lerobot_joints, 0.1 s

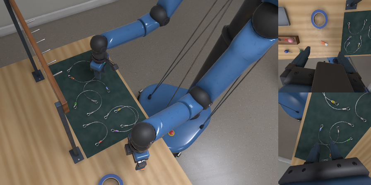R joints -18 21 73 0 -94 58, 541 -68 154, 0 0 -100, 65 76 0, 34. L joints 22 19 95 0 -114 -22, 504 389 260, 0 0 -100, 0 -100 0, 94. Torso joints 777. Base. Camera 671 603 1192, -24 -44 -87, -95 29 12
{"right_j1.pos": -17.6, "right_j2.pos": 21.1, "right_j3.pos": 72.6, "right_j4.pos": 0.2, "right_j5.pos": -93.7, "right_j6.pos": 58.2, "right_grip.pos": 37, "left_j1.pos": 22.1, "left_j2.pos": 19.0, "left_j3.pos": 94.9, "left_j4.pos": 0.0, "left_j5.pos": -113.9, "left_j6.pos": -22.1, "left_grip.pos": 100, "t1.pos": 777.4, "forward.pos": 0.0, "left.pos": 0.0, "turn_left.pos": 0.0}

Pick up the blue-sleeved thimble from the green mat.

{"right_j1.pos": -18.7, "right_j2.pos": 19.2, "right_j3.pos": 71.3, "right_j4.pos": 0.1, "right_j5.pos": -90.4, "right_j6.pos": 67.7, "right_grip.pos": 37, "left_j1.pos": 22.2, "left_j2.pos": 19.0, "left_j3.pos": 94.9, "left_j4.pos": 0.0, "left_j5.pos": -113.8, "left_j6.pos": -22.2, "left_grip.pos": 100, "t1.pos": 777.4, "forward.pos": 0.1, "left.pos": -0.1, "turn_left.pos": 0.0}
